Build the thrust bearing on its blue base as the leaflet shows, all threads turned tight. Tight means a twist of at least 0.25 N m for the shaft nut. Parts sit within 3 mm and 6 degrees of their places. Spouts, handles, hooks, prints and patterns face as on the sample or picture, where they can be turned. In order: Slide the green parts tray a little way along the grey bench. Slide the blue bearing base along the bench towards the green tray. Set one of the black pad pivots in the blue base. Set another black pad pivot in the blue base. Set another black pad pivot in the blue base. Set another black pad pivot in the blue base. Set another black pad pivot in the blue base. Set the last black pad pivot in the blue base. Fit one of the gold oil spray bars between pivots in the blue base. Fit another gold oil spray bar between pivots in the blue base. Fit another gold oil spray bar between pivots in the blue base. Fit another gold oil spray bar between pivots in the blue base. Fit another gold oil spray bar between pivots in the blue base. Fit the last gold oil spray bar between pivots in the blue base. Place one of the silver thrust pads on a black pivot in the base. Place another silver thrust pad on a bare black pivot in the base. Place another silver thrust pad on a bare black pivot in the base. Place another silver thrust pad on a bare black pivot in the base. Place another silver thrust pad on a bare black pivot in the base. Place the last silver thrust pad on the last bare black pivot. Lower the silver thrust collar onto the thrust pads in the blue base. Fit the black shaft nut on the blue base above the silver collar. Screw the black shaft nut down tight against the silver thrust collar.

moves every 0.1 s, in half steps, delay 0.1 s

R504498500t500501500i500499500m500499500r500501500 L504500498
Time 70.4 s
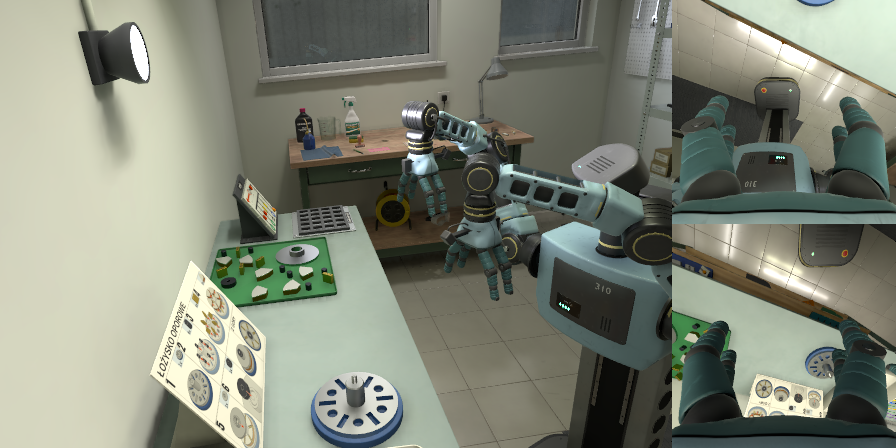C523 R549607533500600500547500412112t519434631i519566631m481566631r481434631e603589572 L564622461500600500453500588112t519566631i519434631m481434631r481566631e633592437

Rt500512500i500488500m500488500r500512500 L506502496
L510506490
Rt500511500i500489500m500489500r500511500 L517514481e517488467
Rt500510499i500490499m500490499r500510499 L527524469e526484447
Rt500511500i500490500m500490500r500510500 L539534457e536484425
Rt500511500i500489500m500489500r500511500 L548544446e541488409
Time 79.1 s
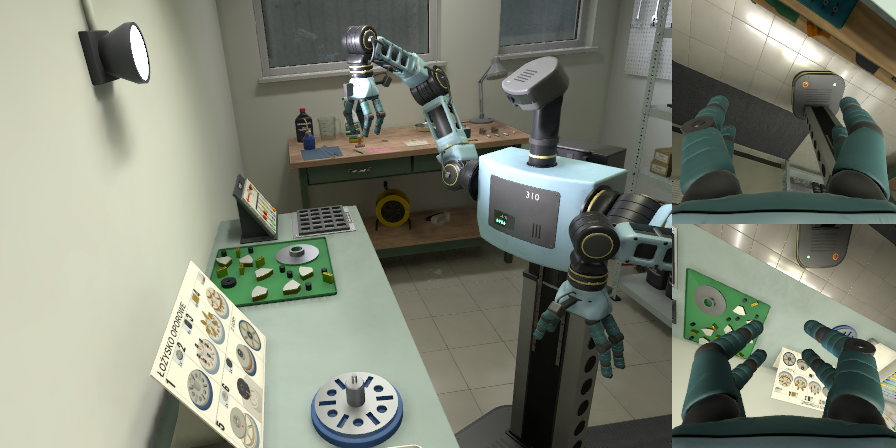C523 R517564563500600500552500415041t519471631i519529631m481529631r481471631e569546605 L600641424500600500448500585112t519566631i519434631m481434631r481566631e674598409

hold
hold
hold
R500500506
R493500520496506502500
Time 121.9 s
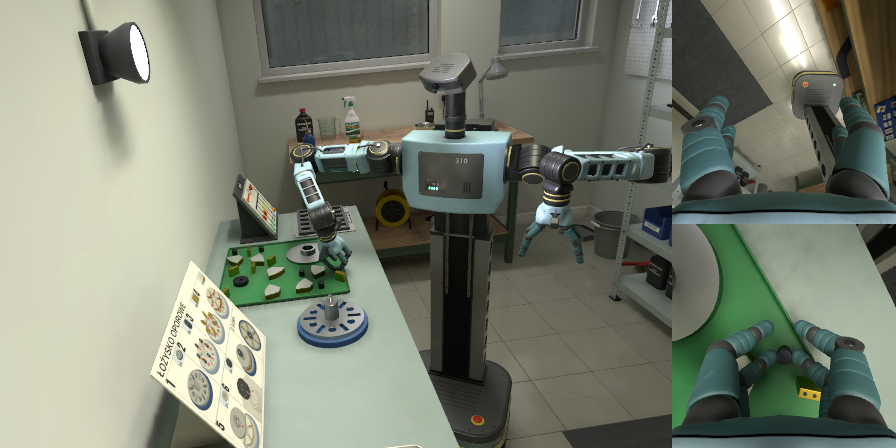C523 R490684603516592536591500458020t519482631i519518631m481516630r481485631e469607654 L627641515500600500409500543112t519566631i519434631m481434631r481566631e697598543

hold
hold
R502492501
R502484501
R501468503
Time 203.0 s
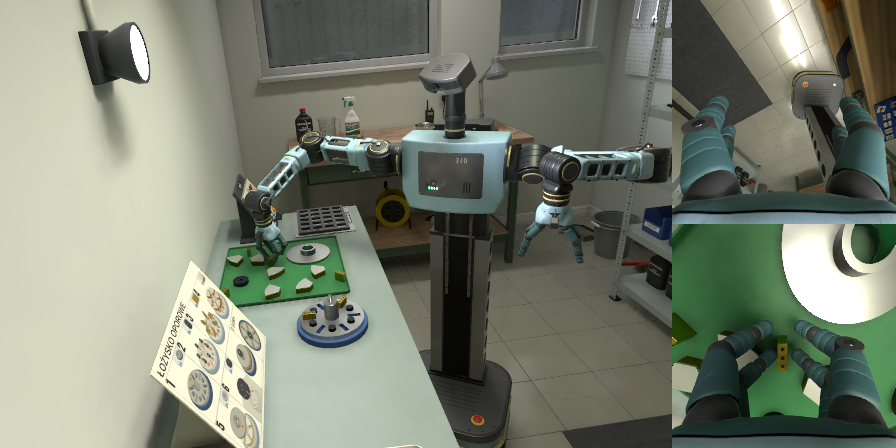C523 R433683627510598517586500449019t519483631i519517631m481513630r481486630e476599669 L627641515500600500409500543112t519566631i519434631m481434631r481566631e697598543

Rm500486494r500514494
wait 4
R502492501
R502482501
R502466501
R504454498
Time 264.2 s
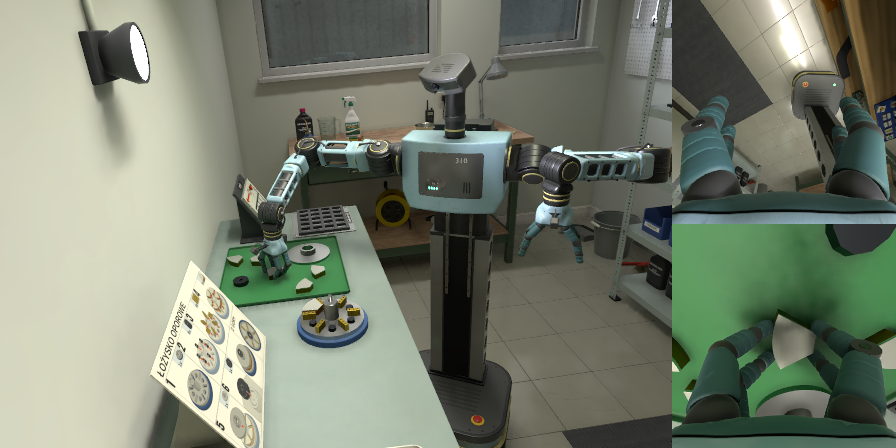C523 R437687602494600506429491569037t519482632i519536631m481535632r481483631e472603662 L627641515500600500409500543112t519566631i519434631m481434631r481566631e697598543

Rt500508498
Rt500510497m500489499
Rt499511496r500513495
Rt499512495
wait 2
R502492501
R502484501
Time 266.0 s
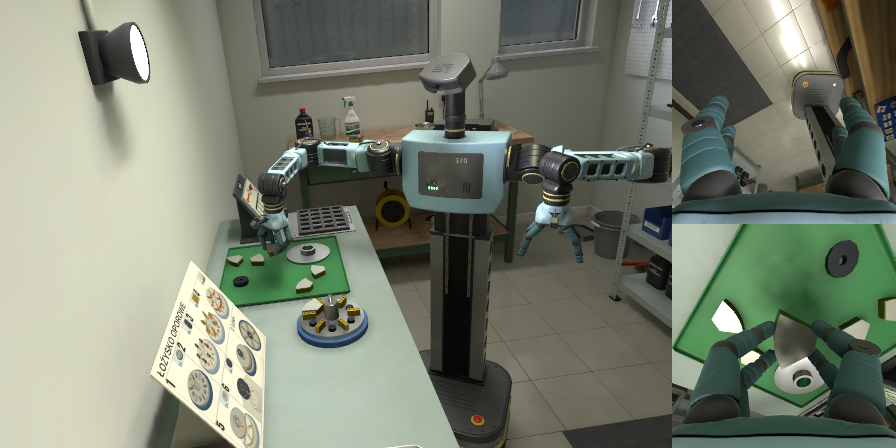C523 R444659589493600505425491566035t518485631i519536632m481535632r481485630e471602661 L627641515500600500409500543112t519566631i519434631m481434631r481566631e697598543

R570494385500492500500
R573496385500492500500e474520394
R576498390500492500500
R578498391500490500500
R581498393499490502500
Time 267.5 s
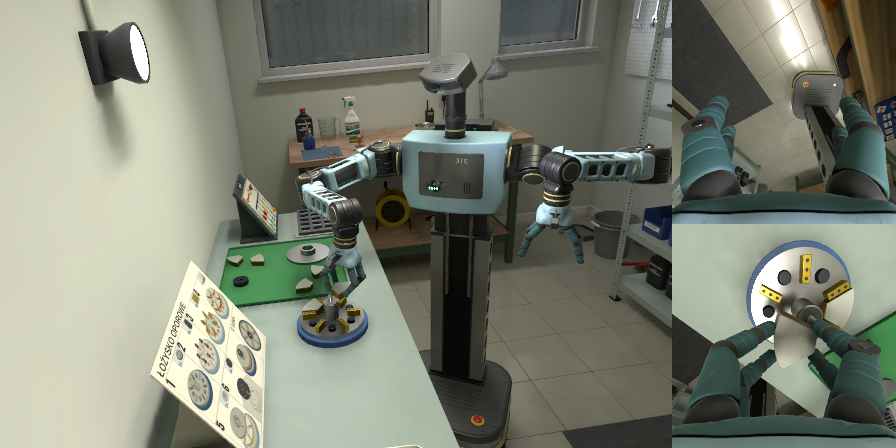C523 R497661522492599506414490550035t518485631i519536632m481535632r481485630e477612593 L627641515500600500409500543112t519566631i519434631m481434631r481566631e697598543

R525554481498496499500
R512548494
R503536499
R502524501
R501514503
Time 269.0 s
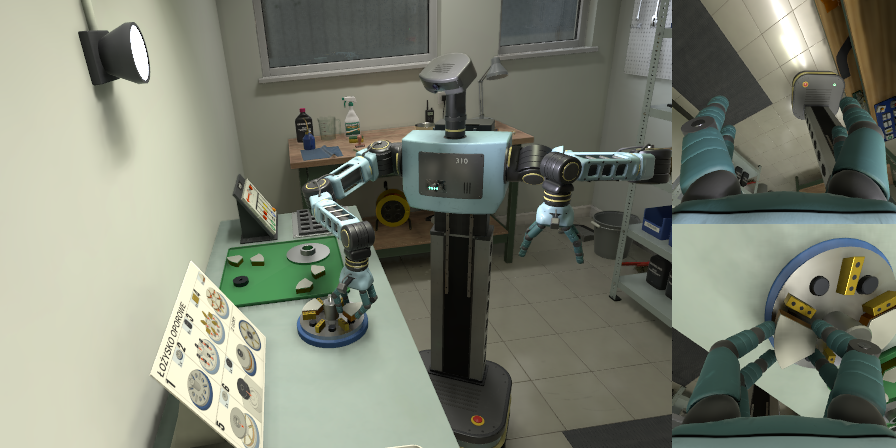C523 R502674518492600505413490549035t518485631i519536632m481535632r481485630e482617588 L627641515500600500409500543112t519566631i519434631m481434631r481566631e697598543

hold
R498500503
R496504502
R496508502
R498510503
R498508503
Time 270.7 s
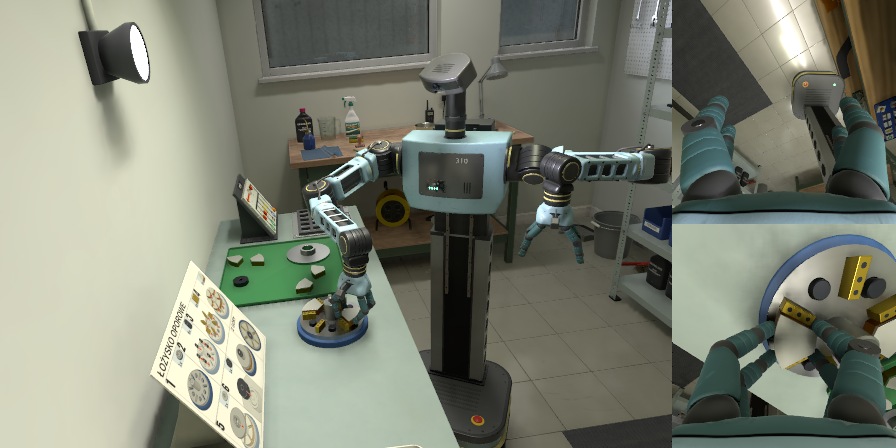C523 R500679518492600505413490549035t518485631i519537632m481536632r481485630e482619589 L627641515500600500409500543112t519566631i519434631m481434631r481566631e697598543

Rt500488498i500515499m500515499r500494498
R501500503t500491499i500509499m500507499r500493499
Rt500498501i500499499m500499499r500494501
Rt500501502i500493500m500494500r500496502
Ri500490500
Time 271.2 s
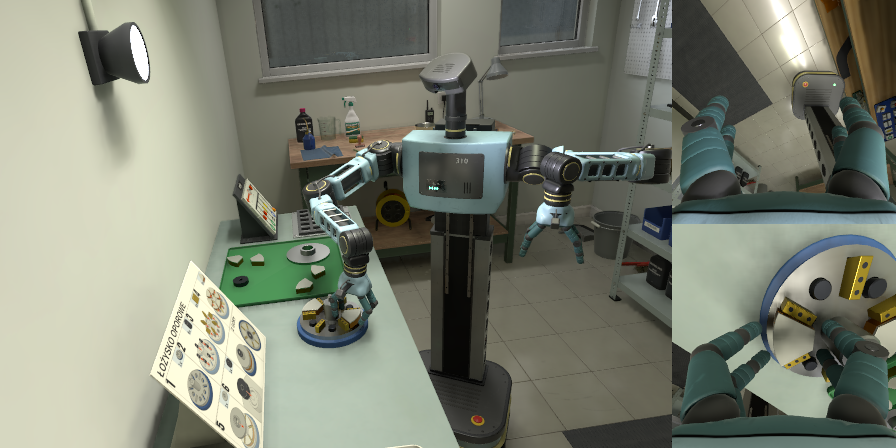C523 R500679518492600505413490548060t518470630i519546631m481546632r481475629e482619588 L627641515500600500409500543112t519566631i519434631m481434631r481566631e697598543

Ri500494500r500500501
Ri500498500m500498500
Ri500501500
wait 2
R501490503
R501480503
R498462503
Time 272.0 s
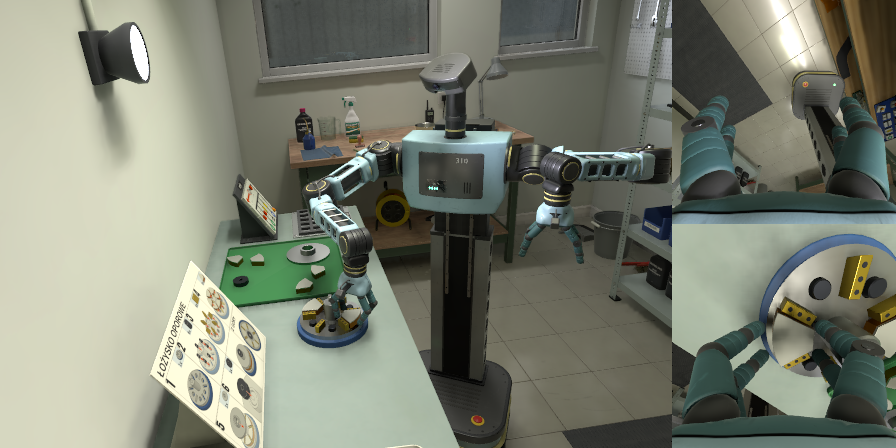C523 R500678518492600505413490549052t518473631i519540632m481541632r481474631e482619589 L627641515500600500409500543112t519566631i519434631m481434631r481566631e697598543

R497446505
R493428510
R488416521498498499500
R471416548498498496500
R453428575496496495500
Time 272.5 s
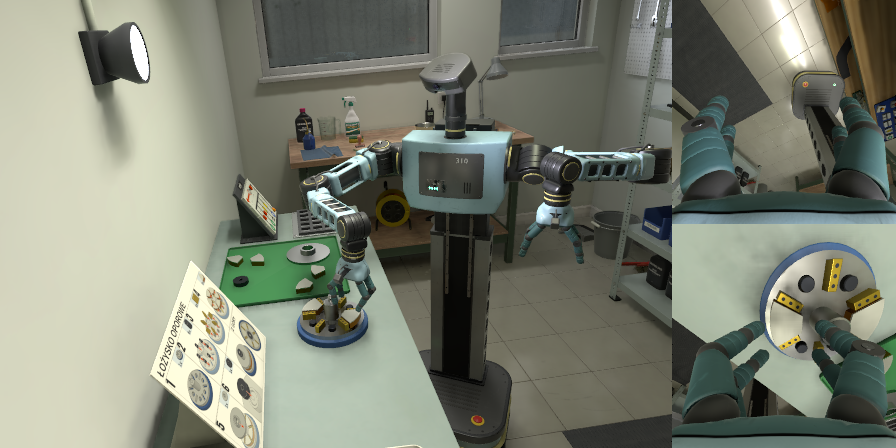C523 R499666519492600505413491548052t518473631i519540632m481541632r481474631e479614590 L627641515500600500409500543112t519566631i519434631m481434631r481566631e697598543

R438452596497496493500
R430474607497496493500
R427490612498496492500
R426498614498494492500
R426500614498494492500
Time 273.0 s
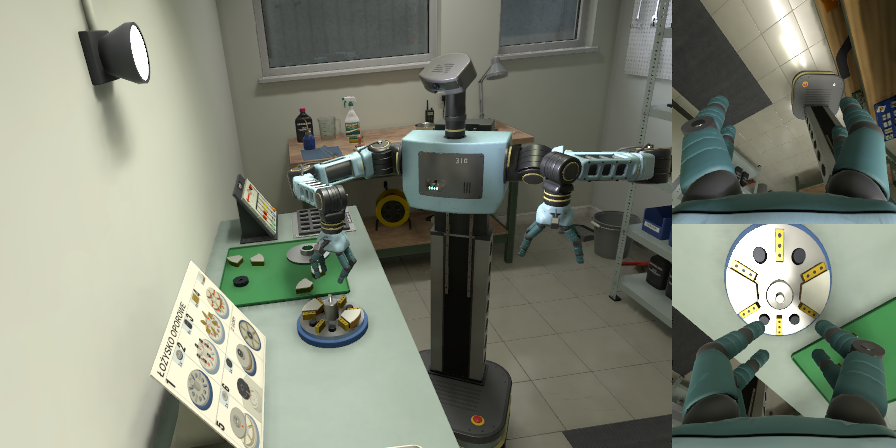C523 R487656538496600501411496546052t518473631i519540632m481541632r481474631e468611611 L627641515500600500409500543112t519566631i519434631m481434631r481566631e697598543

R426502614497494493500
R427504612497496493500
R427512612497496493500
R431530606498496492500
R438552596498494492500
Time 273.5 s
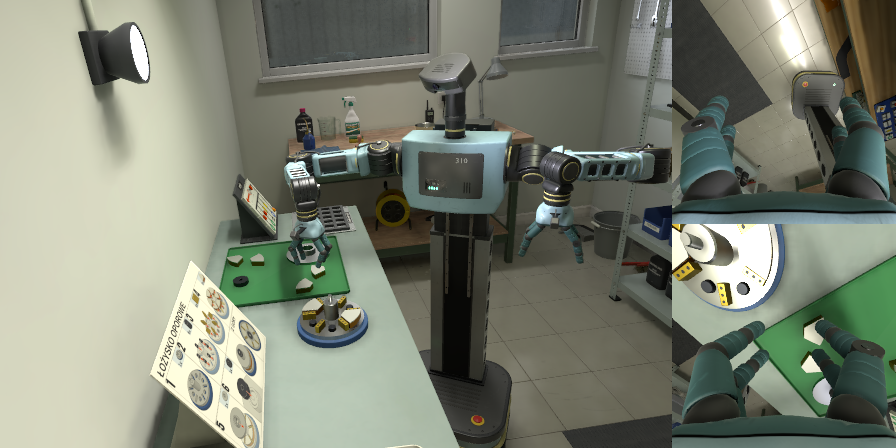C523 R471657562501600498409502542052t518473631i519540632m481541632r481474631e465607639 L627641515500600500409500543112t519566631i519434631m481434631r481566631e697598543

R453570575
R466578552498496496500
R481576531
R490564518499498497500
R496550509
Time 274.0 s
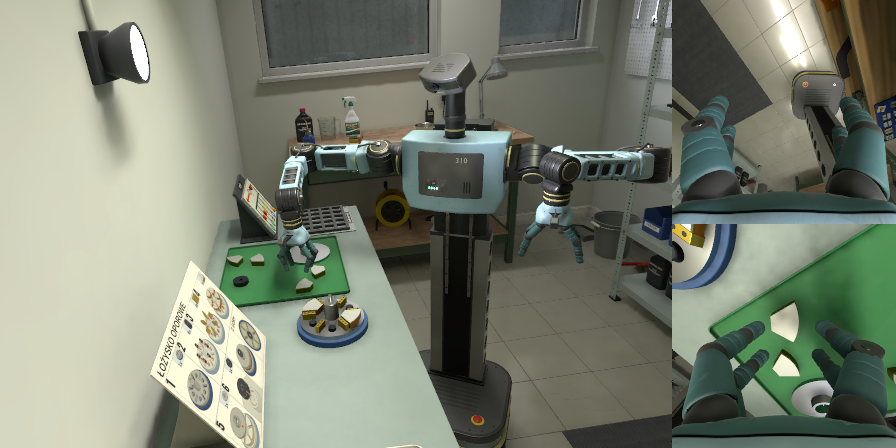C523 R461671577506600497408507539052t518473631i519540632m481541632r481474631e468605654 L627641515500600500409500543112t519566631i519434631m481434631r481566631e697598543

R499536504
R501524503
R501516503
hold
R502504501
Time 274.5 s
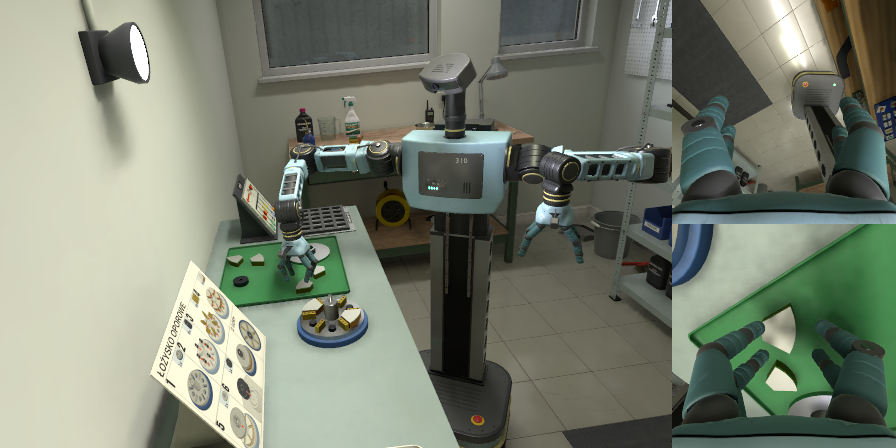C523 R461679578507600497408508539052t518473631i519540632m481541632r481474631e468606653 L627641515500600500409500543112t519566631i519434631m481434631r481566631e697598543

hold
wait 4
R502498501
R502496501
hold
R502498501
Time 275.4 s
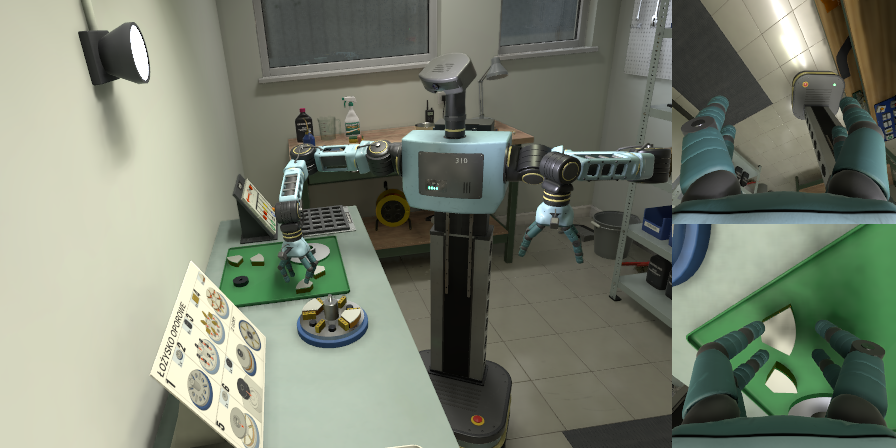C523 R461680578507600497408508539052t518473631i519540632m481541632r481474631e468606653 L627641515500600500409500543112t519566631i519434631m481434631r481566631e697598543

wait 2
Rt501483500i500486500m500485500r500485501
hold
Ri500486499m500486499r500485500
Ri500491499m500492499r500490499
hold
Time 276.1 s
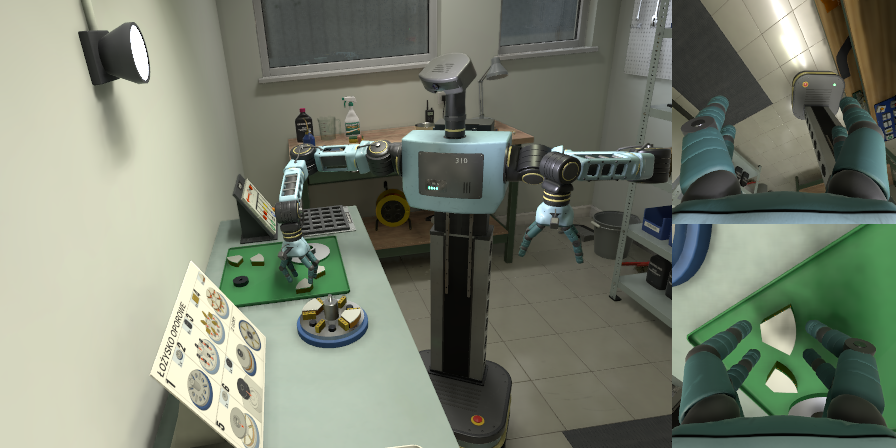C523 R461680578507600497408508539055t519457631i519529632m481529632r481462632e468606653 L627641515500600500409500543112t519566631i519434631m481434631r481566631e697598543

Rm500497500
Ri500499500r500498500
Rm500499500
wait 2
R501510503
R501522506
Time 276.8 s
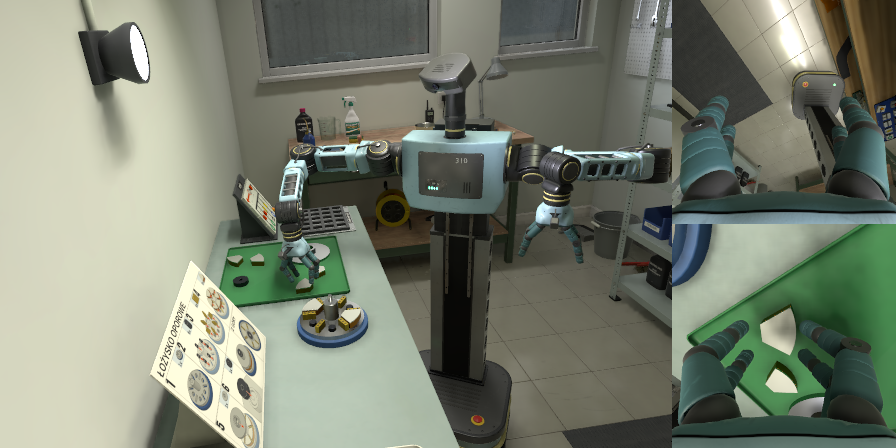C523 R461680578507600497408508539052t519456631i519524631m481524631r481456631e468606653 L627641515500600500409500543112t519566631i519434631m481434631r481566631e697598543

R501532506
R501532506
R501526503
R502518501
hold
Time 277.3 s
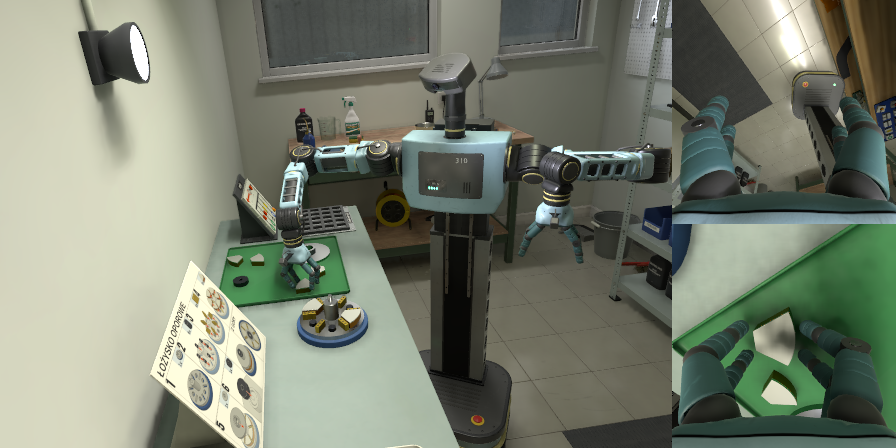C523 R460686579507600497408508539052t519456631i519524631m481524631r481456631e468607652 L627641515500600500409500543112t519566631i519434631m481434631r481566631e697598543

R502504501
hold
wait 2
Rt500510500i500494502m500494502r500514500
Ri500488498m500487497
Ri500487497m500487497r500513500
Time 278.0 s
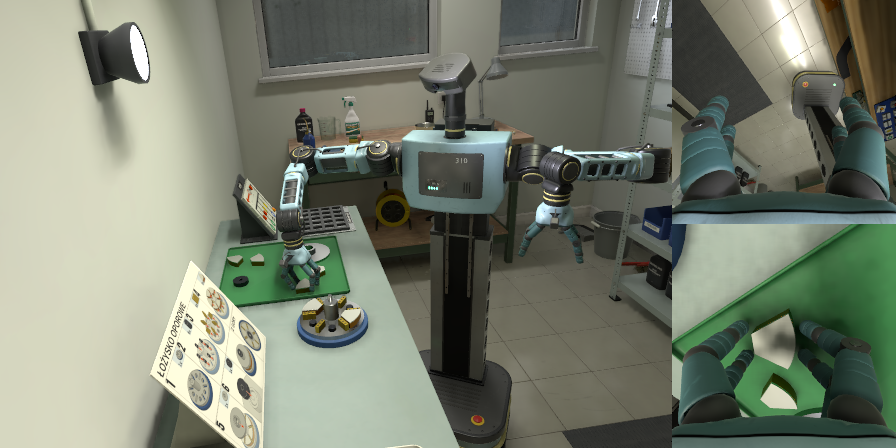C523 R461687579507600497408508539050t519457631i519523631m481523632r481457631e468608652 L627641515500600500409500543112t519566631i519434631m481434631r481566631e697598543

Rt499505500i500486496m500486496r500512500
Rt499506499i500486495m500486495r500512499
Rt499508499i500486495m500486495r500512499
Rt499511498i500486495
Rt499513498
Rt499515497
Rt499516497
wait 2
R502490501
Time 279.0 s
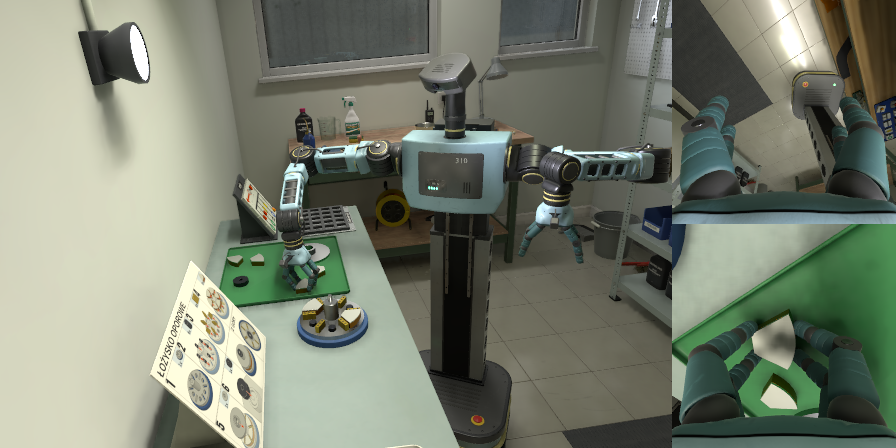C523 R461687579507600497408508539035t519465631i519516631m481516631r481466632e468608652 L627641515500600500409500543112t519566631i519434631m481434631r481566631e697598543

R502482501
R502466501
R503454499498502499500
R508446491500512500500
R517448483500524500500
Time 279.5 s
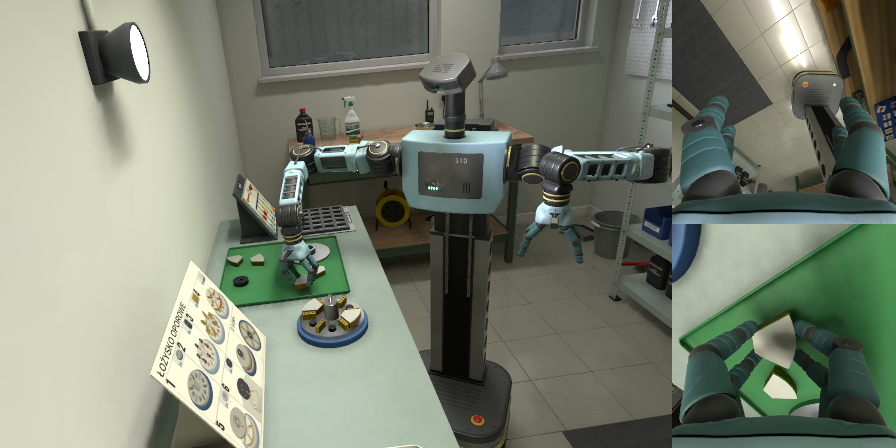C523 R461682578507600497408508539035t519466631i519517631m481516631r481467632e468606653 L627641515500600500409500543112t519566631i519434631m481434631r481566631e697598543

R526456469500536500500
R532466461500542500500
R535472454500546500500
R536478455500548500500
R535480456500548500500
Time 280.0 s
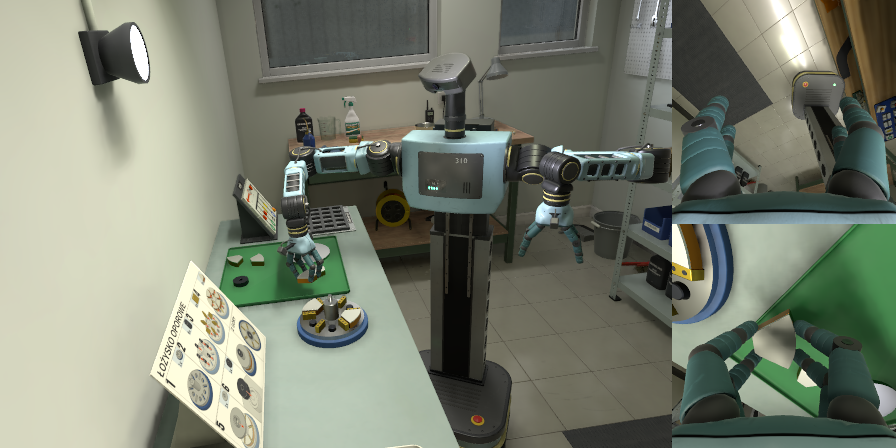C523 R466674571506600495423508563035t519466631i519517631m481516631r481467632e467607650 L627641515500600500409500543112t519566631i519434631m481434631r481566631e697598543

R534482458500546500500e491506464
R534484458498546499500e493506461
R534484458498546499500e493502461
R536486459498548499500
R535484456500548500500
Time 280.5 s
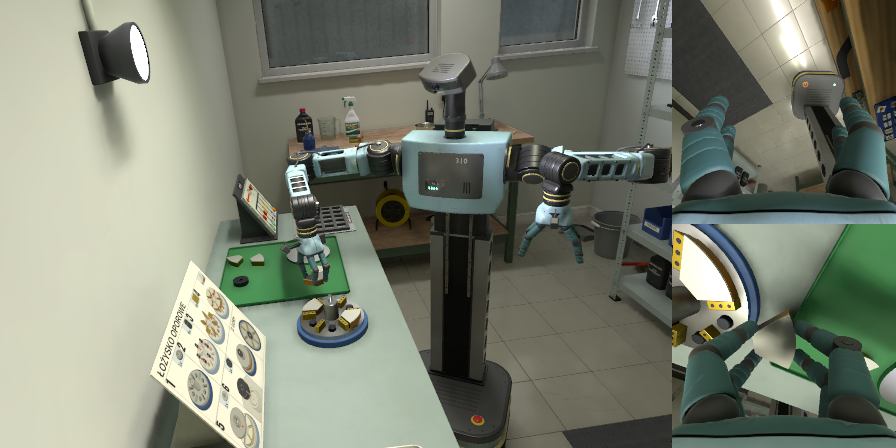C523 R473671561504600493450508586035t519466631i519517631m481516631r481467632e466609642 L627641515500600500409500543112t519566631i519434631m481434631r481566631e697598543

R536486455500548500500
R538488453498546499500
R536490455498542499500
R532494457498538499500
R528500463500530500500
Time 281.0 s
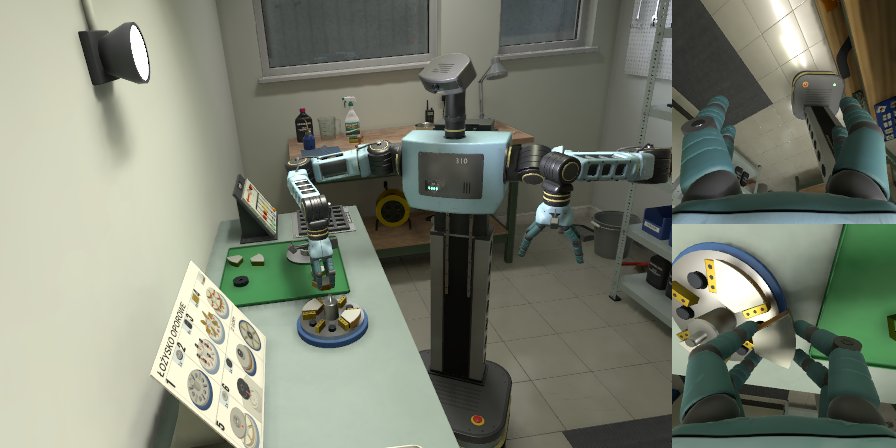C523 R481669551502600492482508598035t519466631i519517631m481516631r481467632e465611631 L627641515500600500409500543112t519566631i519434631m481434631r481566631e697598543

R524508473500524500500
R516514484500518500500
R509518494
R504516498
R502512501
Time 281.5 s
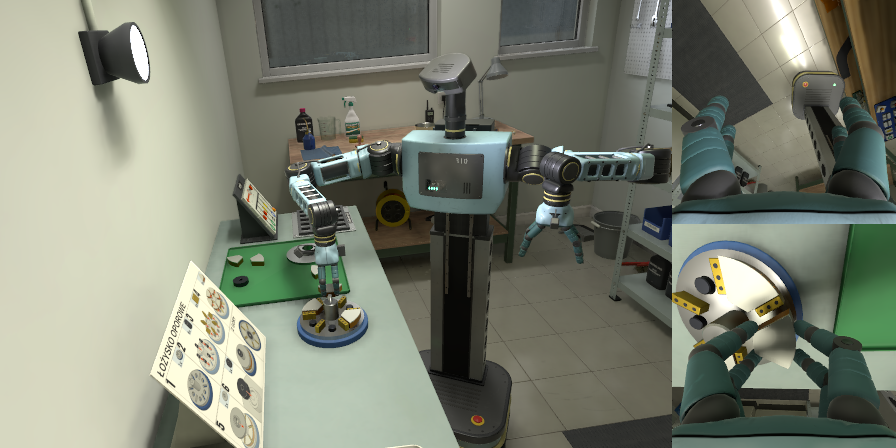C523 R485672546501600492498508600035t519466631i519517631m481516631r481467632e466613624 L627641515500600500409500543112t519566631i519434631m481434631r481566631e697598543

hold
R501502503
hold
R501498503500502500500
hold
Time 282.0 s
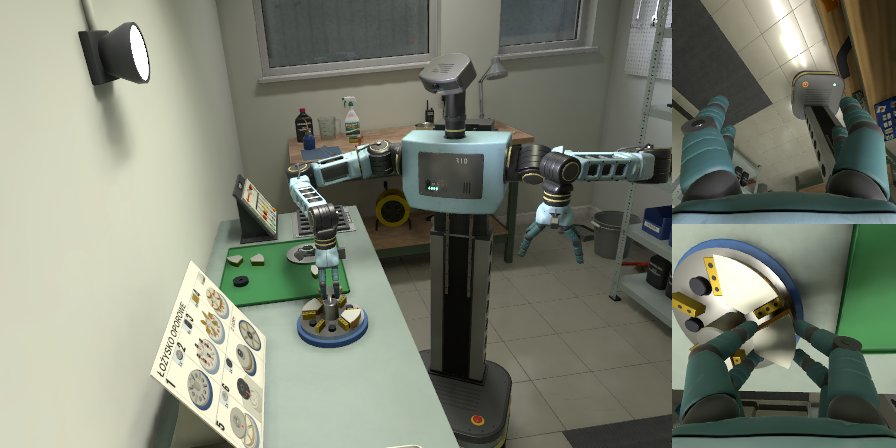C523 R485674546501600492497508600035t519466631i519517631m481516631r481467632e466614624 L627641515500600500409500543112t519566631i519434631m481434631r481566631e697598543

hold
hold
R500502500
R501506498
R501510498
R500510500
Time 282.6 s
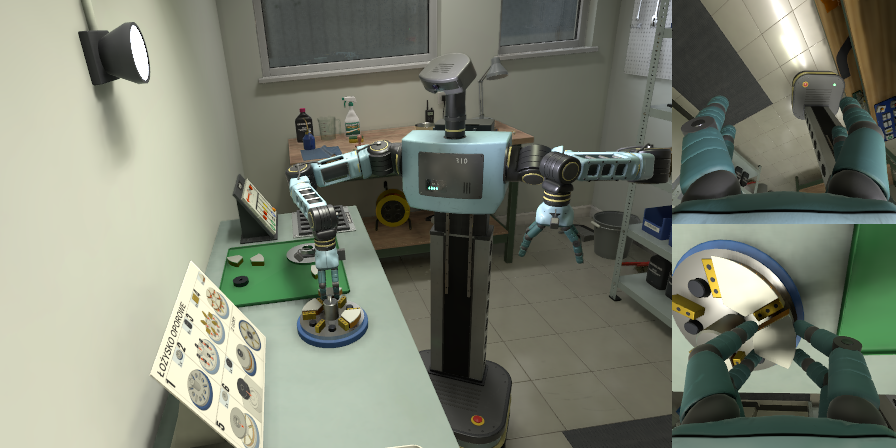C523 R484675545501600492498508600035t519466631i519517631m481516631r481467632e466614624 L627641515500600500409500543112t519566631i519434631m481434631r481566631e697598543

R500508500
R501508498
R502506497
R502506497
R501506498500502500500
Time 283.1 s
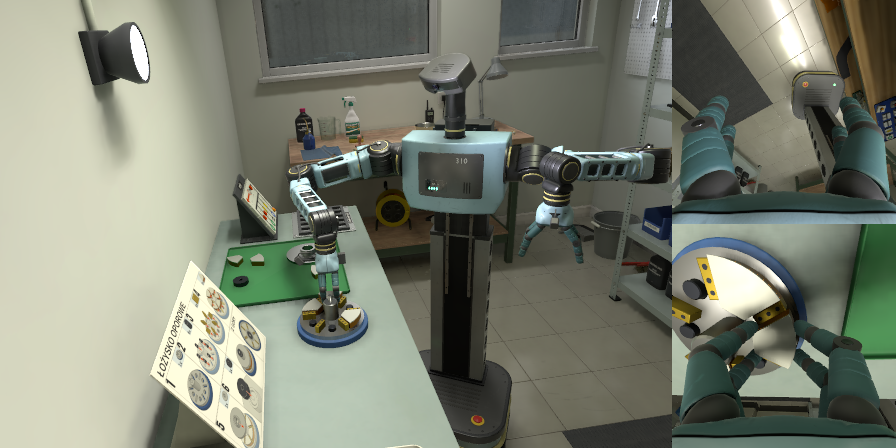C523 R484677544501600493498507600035t519466631i519517631m481516631r481467632e466615623 L627641515500600500409500543112t519566631i519434631m481434631r481566631e697598543

R502506501
hold
R501500503
Rt500500501
hold
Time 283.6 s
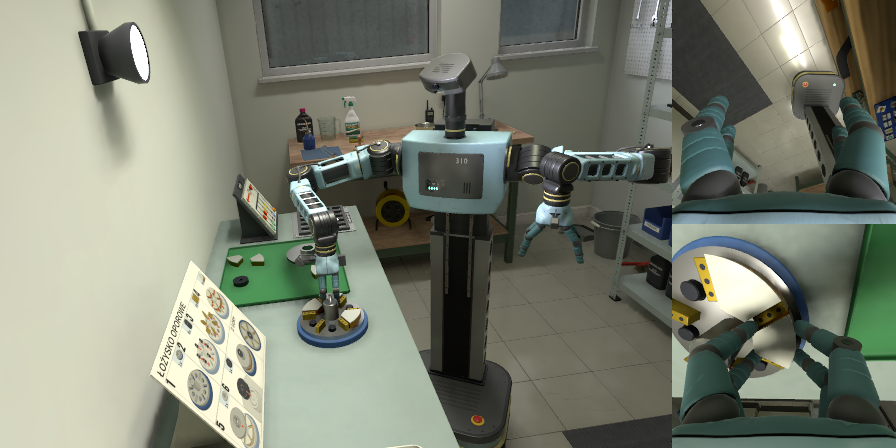C523 R484678544501600492499508600035t519466631i519517631m481516631r481467632e466616622 L627641515500600500409500543112t519566631i519434631m481434631r481566631e697598543

hold
Rt500495501i500503500m500504500r500497500
Rt499491500i500508500m500509500r500496500
Rt499488499i500507499m500508500r500495500
Rt499487497i500506498m500508499
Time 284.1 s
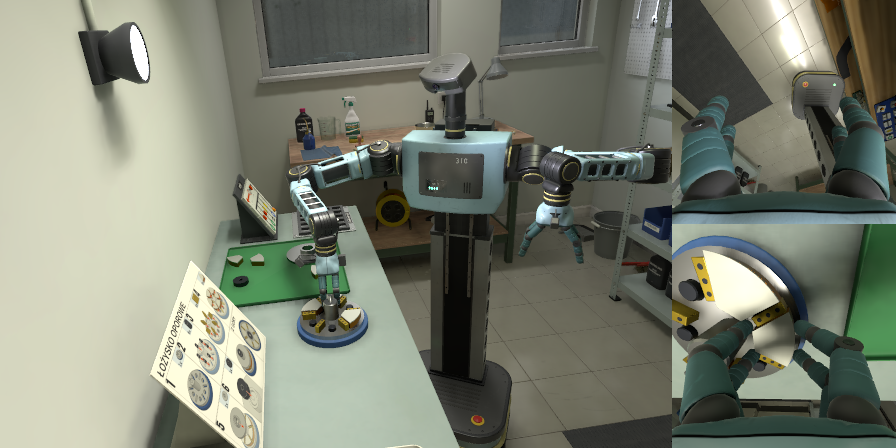C523 R485678544501600493499507600045t519458632i519519631m481519631r481463632e466616622 L627641515500600500409500543112t519566631i519434631m481434631r481566631e697598543

R501502503t500492497i500508500m500507500r500499500
Rt501497498i500505501m500504501r500502500
R503500499t501498498m500502501r500503500
Rr500506500
Rr500507499
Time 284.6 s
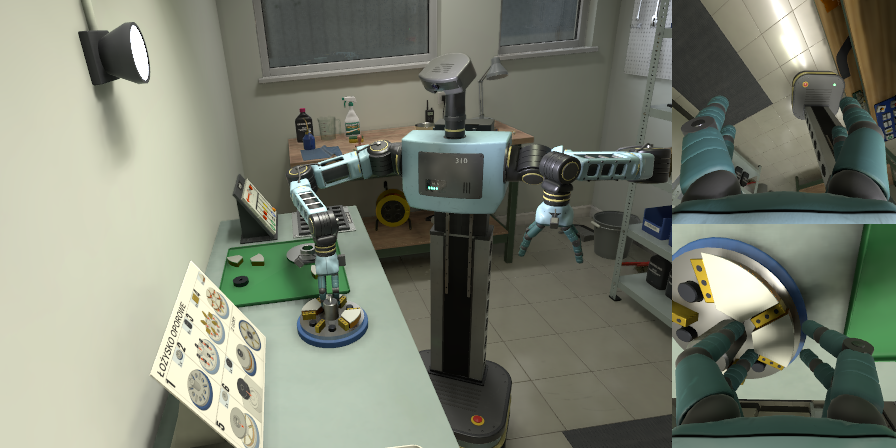C523 R484679544501600492500508600058t519452629i519527631m481526631r481461632e466616623 L627641515500600500409500543112t519566631i519434631m481434631r481566631e697598543

Rr500508499
Rr500507499
hold
Rr500504500
R502498501r500503500
R502490501r500502501
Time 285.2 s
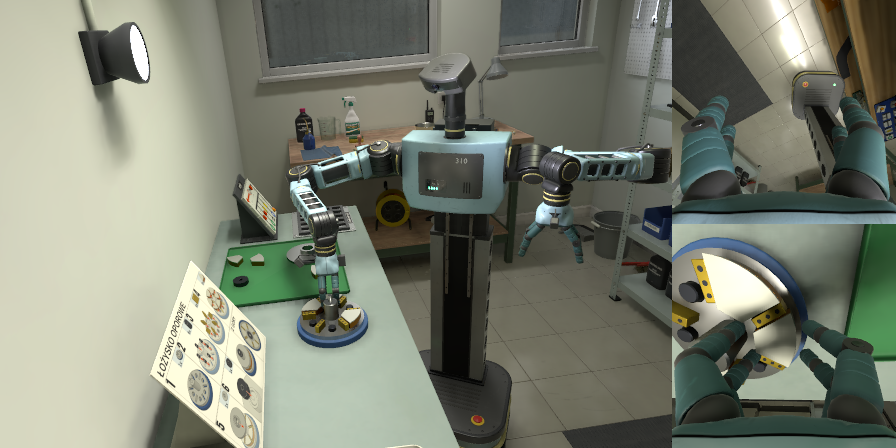C523 R484679544501600492500508600058t519453629i519527631m481526631r481465632e466616623 L627641515500600500409500543112t519566631i519434631m481434631r481566631e697598543

R502480501r500501501
R502462501500498500500r500500501
R502448504r500498501
R490440518500504500500r500498500
R475440536500512500500
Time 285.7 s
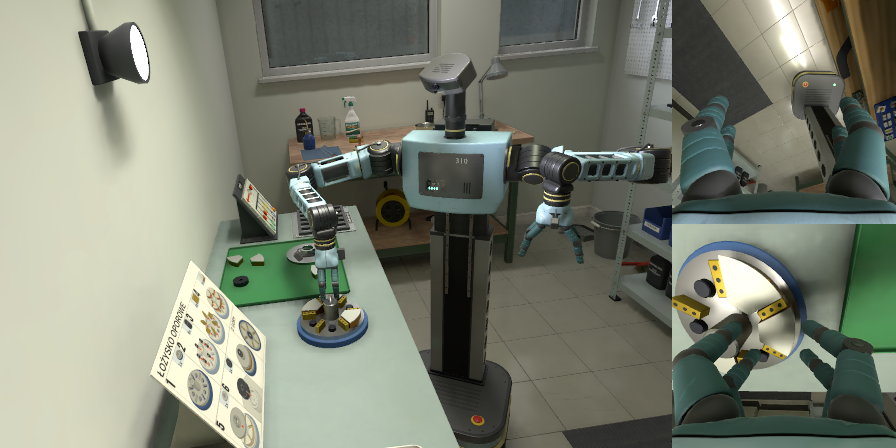C523 R484672544501600492499508600060t519450628i519527631m481526631r481464633e466614623 L627641515500600500409500542112t519566631i519434631m481434631r481566631e697598543

R454458566500522500500r500499499
R437478588500530500500r500499499
R428496603500536500500r500499499
R424506606502540501500r500499499
R424510606502542501500m500501500
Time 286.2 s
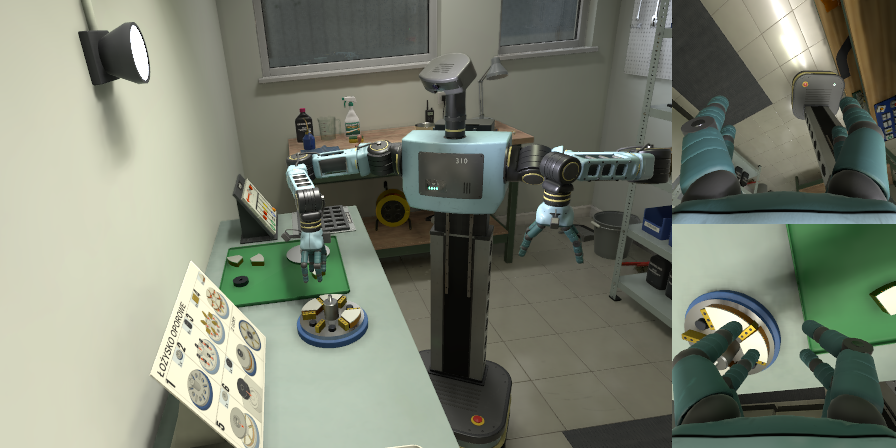C523 R473666560500600491518509598061t519450628i519527631m481526631r481463632e465609638 L627641515500600500409500542112t519566631i519434631m481434631r481566631e697598543

R425510604502544501500
R425510604500544500500
R426508602502544501500
R426508602502544501500
R428508601502546501500e534476563
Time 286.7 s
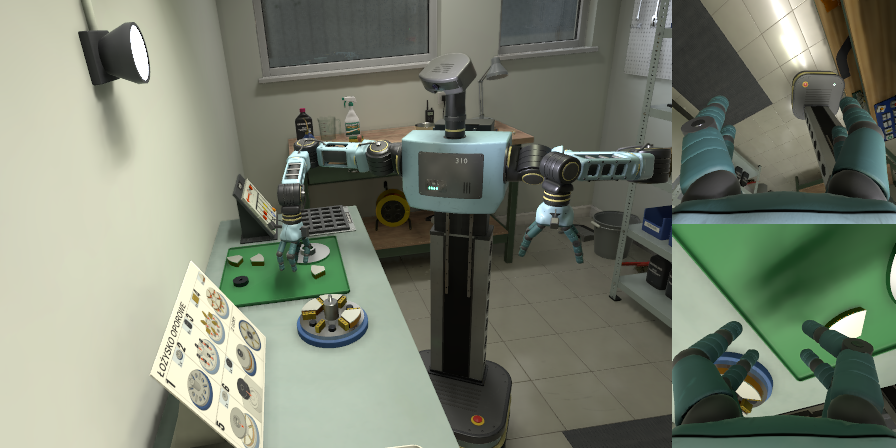C523 R456668582497600492549508587061t519450628i519527631m481527631r481462631e471602660 L627641515500600500409500543112t519566631i519434631m481434631r481566631e697598543

R428510601502546501500e535482558
R428510601500546500500
R425508601502544501500
R424508603502544501500
R424508603502542501500
